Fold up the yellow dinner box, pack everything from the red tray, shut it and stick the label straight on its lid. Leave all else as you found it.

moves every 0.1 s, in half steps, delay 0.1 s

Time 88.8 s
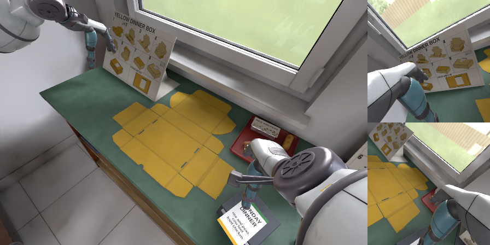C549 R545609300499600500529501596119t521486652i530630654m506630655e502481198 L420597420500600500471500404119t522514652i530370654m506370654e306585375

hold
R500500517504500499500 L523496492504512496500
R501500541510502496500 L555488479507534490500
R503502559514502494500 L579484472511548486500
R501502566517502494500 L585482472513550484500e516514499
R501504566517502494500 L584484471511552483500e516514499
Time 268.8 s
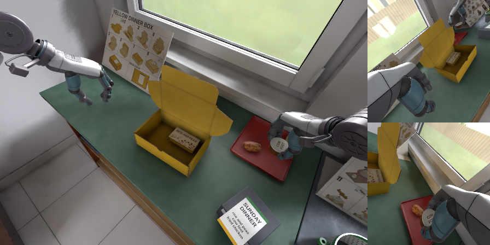C549 R575612326500600501496499600046t522524653i530589655m506591654e625557196 L430604363500600500415500447030t521467653i530417655m506417655e345579262

R408502436499476501500e509496483
R408502436499476501500
R404502440499476501500
R403506450499474501500
R398504483499474501500e480506540
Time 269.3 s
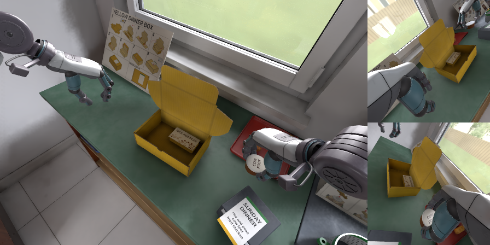C549 R549613308501600501473499596046t522524653i530589655m506591654e626558193 L430604363500600500415500447030t521467653i530417655m506417655e345579262

R397502518499474501500e464502569
R397502546497476500500e452502587
R404504559497478500500e444508589
R406502565499478501500e439506589
R409502565501478501500e436508583
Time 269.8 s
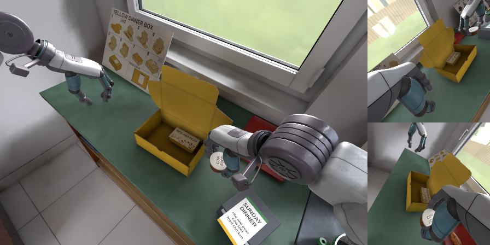C549 R526613315501600500455501589046t522524653i530589655m506591654e617558209 L430604363500600500415500447030t521467653i530417655m506417655e345579262

R409502565501478501500e432506582
R409500565501478501500e428504577
R411502560500478500500e426504573
R419500555501480501500
R448502535501488501500
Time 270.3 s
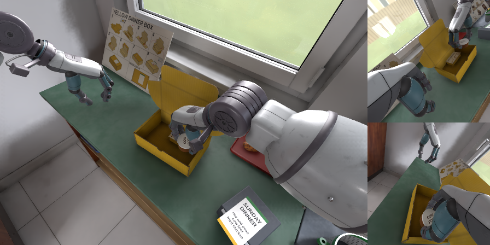C549 R500614333501600499436501577046t522524653i530589655m506591654e595560234 L430604363500600500415500447030t521467653i530417655m506417655e345579262

R477498517
R496498504503500500500
hold
R501500499
hold
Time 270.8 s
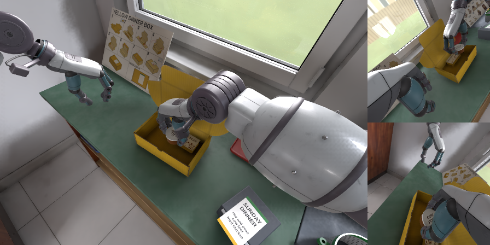C549 R495614336500600500433500575046t522524653i530589655m506591654e592561237 L430604362500600500415500447030t521467653i530417655m506417655e346579262

R500504500
R500524497
R501546496
R501560496e499526496
R501560499e499524496
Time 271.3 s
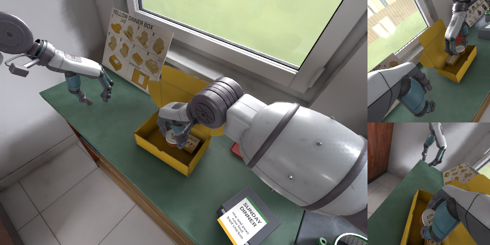C549 R495619336500600500434500575046t522524653i530589655m506591654e592563236 L430604363500600500415500447030t521467653i530417655m506417655e345579262

R500560497e497526497
R500562497
R500550500
R500538500
R500528500
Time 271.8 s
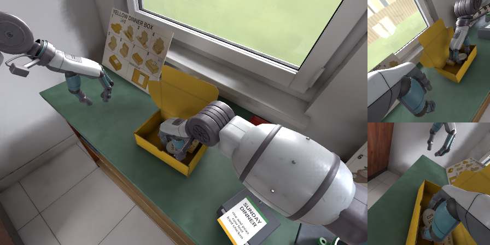C549 R495634336500600500434500575046t522524653i530589655m506591654e591570235 L430604363500600500415500447030t521467653i530417655m506417655e345579262

R500522500
hold
hold
R500502500
hold
Rt502513498i500492498m500495499
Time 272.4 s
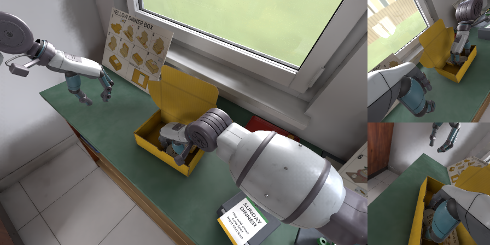C549 R495638336500600500434500575046t522523653i530589655m506591654e591573235 L430604363500600500415500447030t521467653i530417655m506417655e345579262

Rt501504500i500497500m500498500
Rt500499500i500501500m500501500
hold
Rt499500500i500501500m500501500
Rt499500500i500501500m500501500
Rt500498500i500503500m500503500
Rt500494500i500509500m500507500
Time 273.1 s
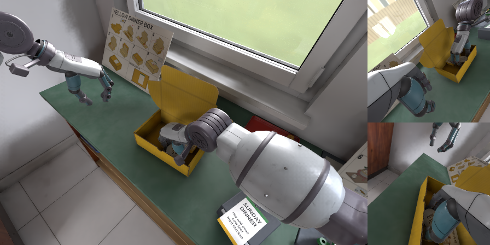C549 R495639336500600500434500575052t522521653i530592655m506593654e591573235 L430604363500600500415500447030t521467653i530417655m506417655e345579262

Rt500493500
Rt500496500
Rt499500500
Rt500501500m500501500
hold
R500492500
R500482500
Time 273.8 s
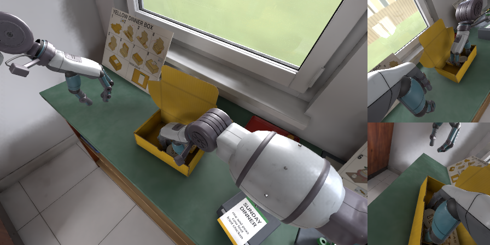C549 R495639336500600500434500575064t521516653i530600655m506600654e591573235 L430604363500600500415500447030t521467653i530417655m506417655e345579262

R500466500
R500452500e504470504
R500430500e506458506
R500420500e506456506
R500442500
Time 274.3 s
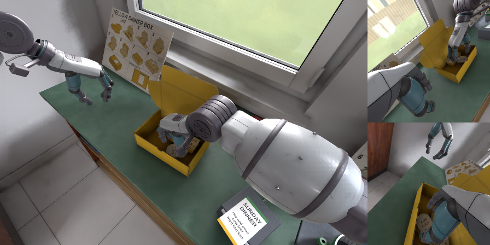C549 R495626336500600501434500575064t521516653i530600655m506600654e592567235 L430604363500600500415500447030t521467653i530417655m506417655e345579262

R500474500
R500494500
hold
hold
hold
R543494469504498496500t500502500i500498500m500498500
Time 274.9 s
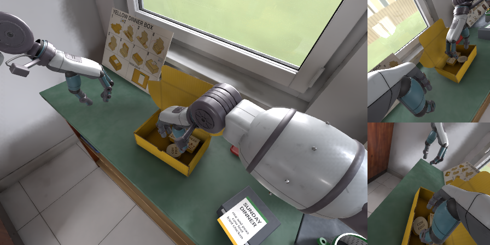C549 R495620336500600500434500575064t521516653i530600655m506600654e592563236 L430604363500600500415500447030t521467653i530417655m506417655e345579262

R585488441509494492500t500506500i500495500m500495500
R611482424511494489500t500509500i500491500m500492500e594480413
R608482421510494490500t500510500i500495500m500495500e589478406
R605482424510496490500t500504500i500494500m500495500e582476404
R604486425510494490500t500503500i500496500m500495500
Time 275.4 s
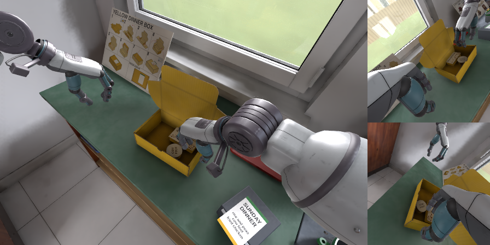C549 R515617322507599508431499572048t522524653i530592655m506593654e609560219 L430603362500600500415500447030t521467653i530417655m506417655e346579262

R605486427509494489500t500501500m500499500
R611488435509494489500t500507499i500494499m500498500
R615494468509496489500t500501500i500499500e546484415
R616502509509496489500e530488439
R612508547507496490500e513494473
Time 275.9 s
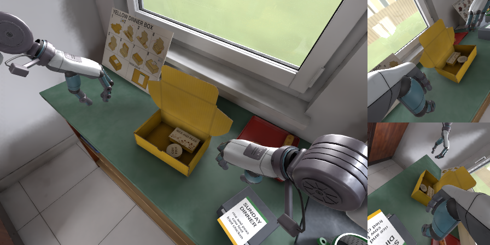C549 R543614307516597519428499569037t522530653i530586654m506589654e626557193 L430604362500600500415500447030t521467653i530417655m506417655e345579262

R607514565506496492500e501504496
R603514573507496493500e497506506
R603512573509496492500e494506511
R603512573510496490500e491506517
R603512573510496490500e489508523
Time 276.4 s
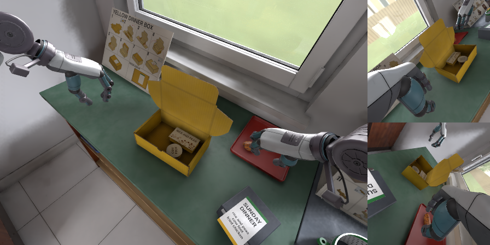C549 R574617324523594527425500566040t521528653i530588655m506588654e627558192 L430604363500600500415500447030t521467653i530417655m506417655e345579262

R603512573509496492500e486512528
R602512574509496492500e481516532
R599512571509496492500e479516535
R589510564510498493500e479514535
R558508541507498493500
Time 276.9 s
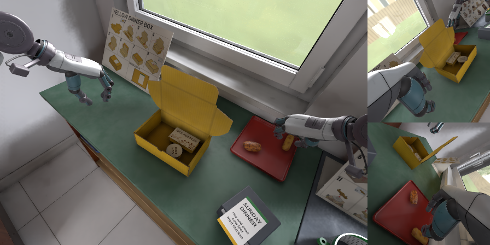C549 R601619344528590534422500563040t521528653i530588655m506588654e622561201 L430604363500600500415500447030t521467653i530417655m506417655e345579262

R528502520504500496500
hold
hold
hold
hold
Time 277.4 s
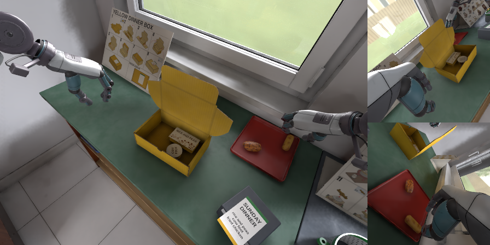C549 R607620348529588536422500563040t521528653i530588655m506588654e621562203 L430604363500600500415500447030t521467653i530417655m506417655e345579262

R504534507500502500500
R508564514500504500500
R507574513500504500500
R506554509
R501540501e496512504
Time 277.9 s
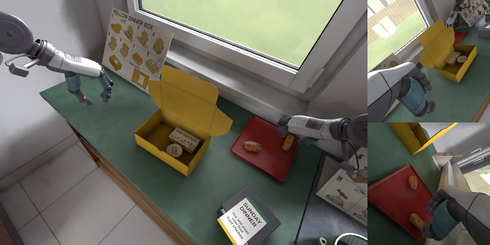C549 R608631350530588536424500564040t521528653i530588655m506588654e618568205 L430604363500600500415500447030t521467653i530417655m506417655e345579262

R499530499
R499528499
R500528500
R503520500
Ri500501500
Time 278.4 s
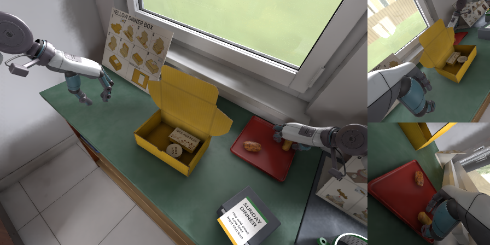C549 R608638350530588536424500564039t521528653i530587655m506588654e617571206 L430604363500600500415500447030t521467653i530417655m506417655e345579262

R503508500i500502500
hold
Rt500502500i500499500m500499500
R503502500t500505500i500497500m500495500
R503498500t500505500
Rt500505500i500496500m500495500
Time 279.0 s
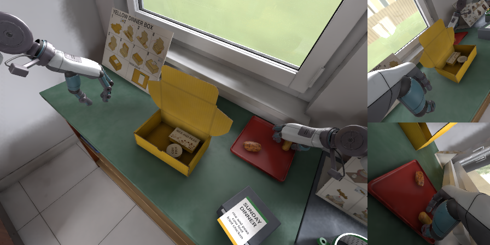C549 R608638350530588536424499564037t522530653i529587654m506587654e617571206 L430604362500600500415500447030t521467653i530417655m506417655e345579262

Rt500505500i500496500m500495500
Rm500495500
R499496499t500504500i500496500m500495500
R493490493t499500500i500496500m500499500
R487484484m500501500
